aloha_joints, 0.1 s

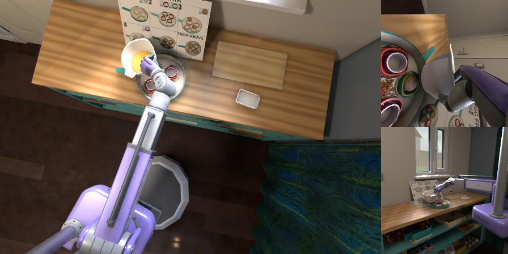R joints -9 87 128 51 -56 -125, 753 239 145, 68 16 -72, -21 98 3, 0, tips 14 40 122, 21 52 120, 1 52 123, -13 55 120, -28 50 106. Torso joints 691. Base. Camera 501 -97 1105, 7 4 -100, 47 -88 0
[-0.162, 1.515, 0.128, 0.887, -0.980, -2.189, 0.00, 0.014, 0.040, 0.122, 0.021, 0.052, 0.120, 0.001, 0.052, 0.123, -0.013, 0.055, 0.120, -0.028, 0.050, 0.106, 0.691, 0.000, 0.000, 0.000]

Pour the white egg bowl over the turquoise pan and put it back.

[-0.093, 1.521, 0.128, 0.897, -1.028, -2.231, 0.01, 0.021, 0.074, 0.102, 0.020, 0.042, 0.116, 0.005, 0.038, 0.115, -0.012, 0.049, 0.117, -0.028, 0.051, 0.106, 0.691, 0.000, 0.000, 0.000]
